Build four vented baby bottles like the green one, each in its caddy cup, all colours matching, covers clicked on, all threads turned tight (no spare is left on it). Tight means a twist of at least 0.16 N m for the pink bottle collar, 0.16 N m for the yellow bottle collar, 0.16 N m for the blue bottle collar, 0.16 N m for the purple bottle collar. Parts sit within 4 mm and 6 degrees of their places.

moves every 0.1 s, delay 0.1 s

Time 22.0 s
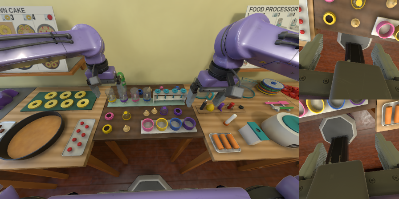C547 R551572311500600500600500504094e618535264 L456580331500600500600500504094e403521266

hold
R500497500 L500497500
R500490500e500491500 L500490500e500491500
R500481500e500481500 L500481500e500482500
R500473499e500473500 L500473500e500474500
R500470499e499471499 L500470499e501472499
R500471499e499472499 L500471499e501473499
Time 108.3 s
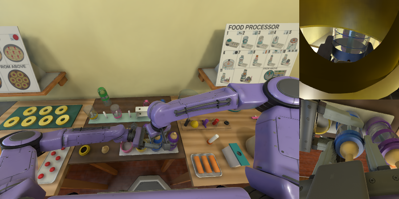C547 R510626300500600500595500531054e592549299 L514635299598514487513500599058e388594279

R500502500501568500500
R500501500500559500500e490477492
R500501500500547500500
R500501500500530500500
R500501500 L500500502500497501505
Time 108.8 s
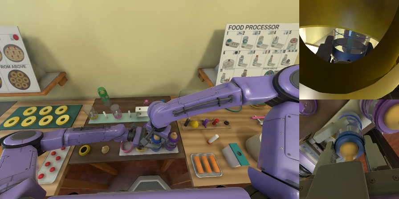C547 R510626300500600500586500449054e588539296 L514635299598514485515500599058e388594280

L500500501500497501504
hold
L500500501499499500500
hold
hold
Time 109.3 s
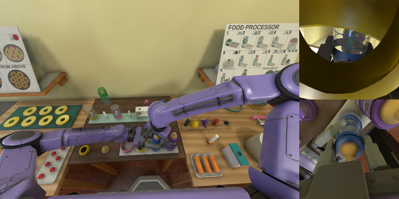C547 R510626300500600500582500442054e587537295 L514635299598514487514500599057e388594279

hold
R500501499500500500514 L500500500500499500523
hold
L500500500
hold
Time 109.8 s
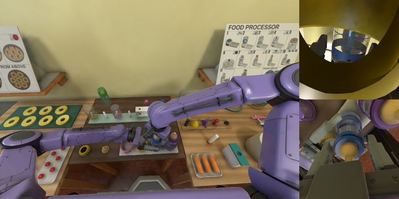C547 R510627300500600500581500442068e587537295 L514635299598514487513500599080e388594279

R500498500 L497500500
R500485501500498502500e509499496 L484498502
R500472503500494505500e519500491 L468495505500500501500
R500465507501482513500e540513487 L451488511503500506500
R500469511503469521500e553531485 L440483515507501512500
R500475515506460527500e561546483 L434482523511503519500
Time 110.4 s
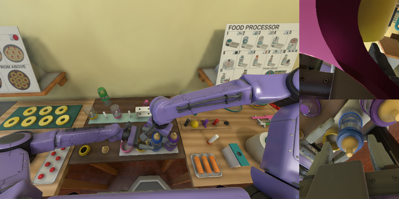C547 R510618301491600500587508452068e598541291 L503633302598518488513499599080e380585272

R502479517509458529500e557551480 L432486530513504524500
R502480518513459530500e549550476 L430489535515505527500
R501480517517461530517e542547473 L428491536515506529496
R500480517521463531500 L426491536515507529500
R500479516524465531500 L425490536514508529500e497481489
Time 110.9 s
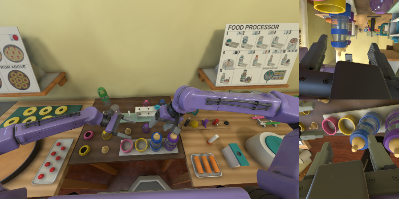C547 R510609308453588498588547507073e616558284 L475628313586549489520486597076e373571262

R501479517527467531500 L425490536513509529500e500484495
R502478517530469531500 L425490537512510530500e502485500
R503478518533472531500 L424489537511511530500
R503477518535475531500 L424488537511511530500
R503476517537479532500 L423487537510511530500
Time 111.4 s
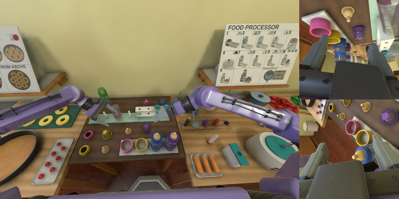C547 R511600315419559496543563565085e626572272 L443623328557582492540480589076e373563260

R504476517538482532500 L423487537509512531500
R505476517540487532500 L423488537507513531500e512484516
R505476516540490531500 L426490535506513531500e513488519
R505480514535494527500 L444502527505510525500
R503484510527497521500 L465513516503507518500
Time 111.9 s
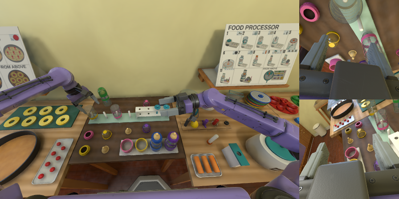C547 R513590322402518495500525597085e628581268 L411618344516599497562492578076e377556265

R502490505516499513500 L485516507
L494509502501502504500
R500498500
L500500500
hold
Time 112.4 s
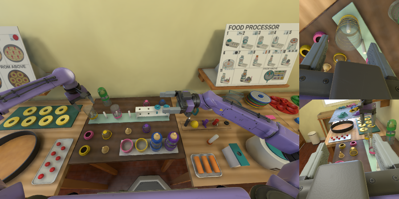C547 R514585325400500495495500600085e628586268 L402622348500600499567500574076e379556268

L501502500
L500512499
L500523498500499501500
L500530499
L500529500
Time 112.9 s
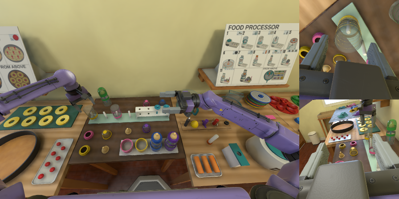C547 R514585325400500495495500600085e627586268 L402625348500600500567500574076e378557268

L500519500501500500500
L500509500501500500478
hold
L500500499
hold
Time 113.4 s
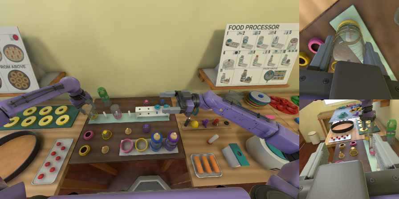C547 R514585325400500495495500600085e628586268 L402633348499600500567500574058e379559269

L500498500
L500485500500500500495
L500469500e499494496
L501449500500500499500e499488492
L502436499500500497500e500485492
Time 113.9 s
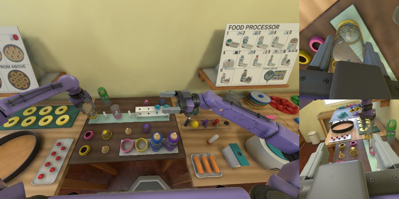C547 R514585325400500495495500600085e628586268 L402629347499600501567500574058e379557268

L504427500500500491500e501483492
L508425499500500484500
L521431495501500475500
L536440491501500468500
L553457485502500464500
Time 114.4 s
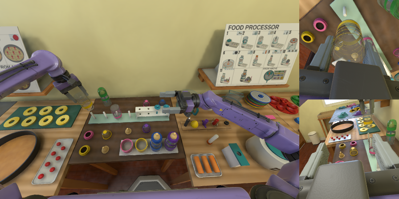C547 R514585325400500495495500600085e627586268 L406597347520598502565485574058e378551263

L565472482501500462500
L573486479502500462500e486522484
L577494478501501462500e486527484
L578498477502500462500
L578499476502500462500
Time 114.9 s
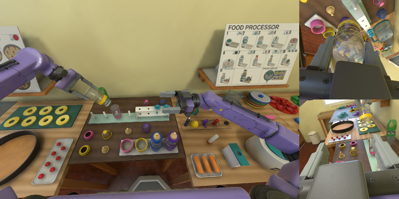C547 R514585325400500495495500600085e627586268 L432587340564577504551454573058e374556258

L577498476502500462500
R498500500 L576497476502500463500
R489500499 L574497477501500463500
R476501499500499500500 L571497478501500464500
R460501498e484513525 L559499482501500470500
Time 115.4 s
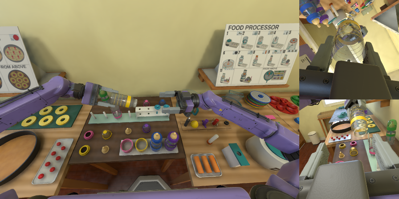C547 R513586325400500495495500600085e627586269 L465586330595532505519432571058e371565255

R450500498 L543500486501499477500
R452500497 L524501492500499486500
R462500497 L511500495500499493500
R479500498
R491500499
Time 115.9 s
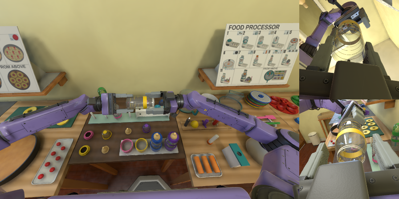C547 R494586324400500494494500600085e618590281 L483586324600500505496429571058e372571259

hold
hold
hold
R500500500500500500469
hold
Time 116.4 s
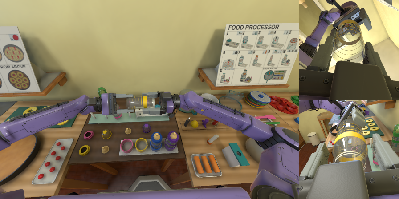C547 R493586324400500494494500600085e618590282 L483586324600500506496429571058e372571260

L500500500
hold
L500500501500500500519
R500500499500500500495
hold
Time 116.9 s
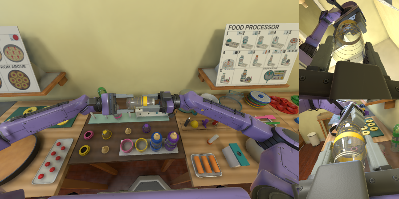C547 R493586324400500494494500600058e618590282 L483586324600501505497429571072e372571260

hold
L498500499
L484500498
R501500499500500499500 L469501498500500503500
R504504497500500494500 L461505498500500514500
R507511493501500488500 L462509498499501526500
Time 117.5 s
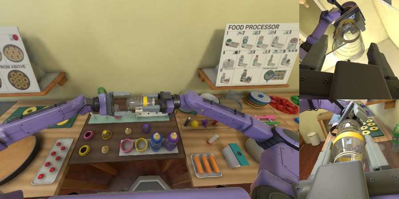C547 R493586324400500494494500600058e618590281 L478586324600501506497429571077e371571256

R504521487501500478500 L469513498498501536500
R500529482502500469500 L475515500498500540500e500486496
R495533479502500463500 L478515501498499541500
R493534479502500461500e485445518 L477515502498499541460
R492535479502500461500e476447522 L475514501498500541460
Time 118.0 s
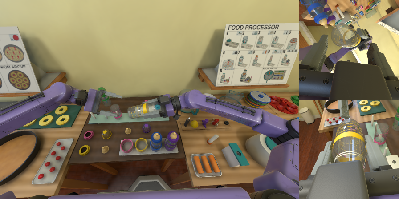C547 R493595318406532494494500600058e619576282 L465591323588547504530437572077e369566251

R493534480502501461500e467446524 L475513501498500541463
R495533480502501461500e457444525 L475511500498500541500
R497532480502501461500 L475510500498499540500
R497531480502501461500 L474509499498500540500
R497530479502501461500 L474508499498500539500
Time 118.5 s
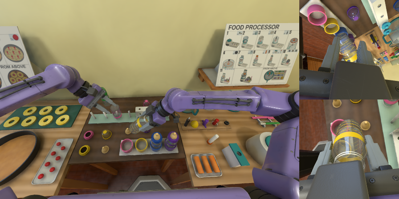C547 R490610309439579496494500600058e605553292 L454597323546589502559467574035e374554258

R497529479502501461500e419455512 L477506499498500534500
R497529479502500463500e417466508 L482504500499500526500
R498527483502500470500e428479504 L490502500500500515500
R498524487502500479500e446490502
R499516493501500489500e470497501
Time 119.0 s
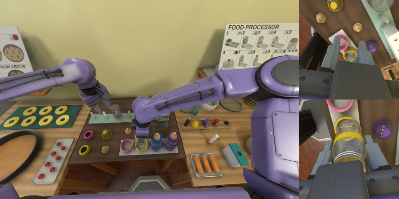C547 R489623301491600499495500600058e572534298 L445599323502600501567499574035e384540265

hold
hold
hold
hold
R499513499499500500500
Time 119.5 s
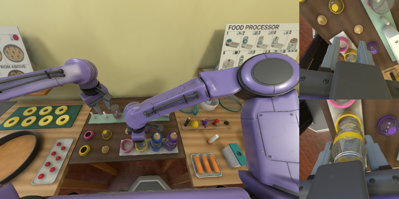C547 R489627299500600500495500600058e564534298 L445599323500600501567499574035e384540265

R498525499
R499533499
R500530500 L500500500
R501520500e496511506
R500509499500500501516
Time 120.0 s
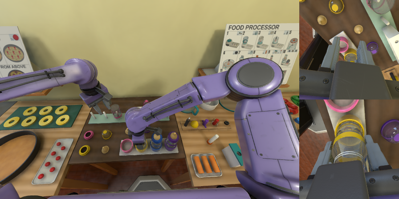C547 R489636299501600499495501600058e561537300 L445599323500600501567499574035e384540265

hold
hold
hold
R500498500
R500485500
